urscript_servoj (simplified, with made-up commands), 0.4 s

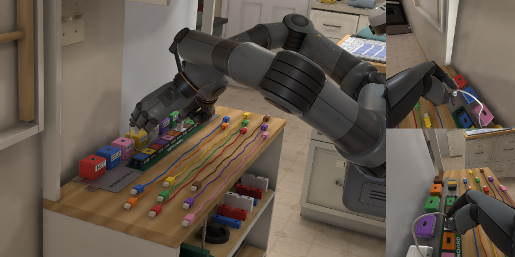R joints 109 51 -99 92 -103 99 5, 597 -159 58, 65 -7 -76, -34 -92 -20, 0, tips 17 35 124, 24 54 125, 6 44 74, -13 40 67. L joints 120 72 -103 103 -101 73 -38, 613 157 144, 52 -36 -77, -34 -92 20, 0, tips 9 -33 124, 24 -56 126, 6 -45 63, -14 -43 57. Torso joints 455. Base. Camera 161 1356 607, 24 -91 -34, -95 -29 8
right: servoj([1.8978, 0.8965, -1.7333, 1.6117, -1.7910, 1.7240, 0.0865])
right: rq_move(255)
right: set_thumb([0.017, 0.035, 0.124])
right: set_index([0.024, 0.054, 0.125])
right: set_middle([0.006, 0.044, 0.074])
right: set_ring([-0.013, 0.040, 0.067])
left: servoj([2.1026, 1.2607, -1.8013, 1.8042, -1.7587, 1.2824, -0.6596])
left: rq_move(254)
left: set_thumb([0.009, -0.033, 0.124])
left: set_index([0.024, -0.056, 0.126])
left: set_middle([0.006, -0.045, 0.063])
left: set_ring([-0.014, -0.043, 0.057])
set_torso([0.455])
set_base([0.000, 0.000, 0.0000])

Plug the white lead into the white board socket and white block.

right: servoj([1.8985, 0.8965, -1.7304, 1.6003, -1.7773, 1.7257, 0.0631])
right: set_thumb([0.015, 0.040, 0.122])
right: set_index([0.024, 0.058, 0.125])
left: servoj([2.1026, 1.2582, -1.8008, 1.7995, -1.7567, 1.2828, -0.6625])
left: rq_move(255)
left: set_thumb([0.015, -0.048, 0.120])
left: set_index([0.023, -0.040, 0.120])
left: set_ring([-0.013, -0.043, 0.057])
set_base([0.000, 0.000, -0.0002])
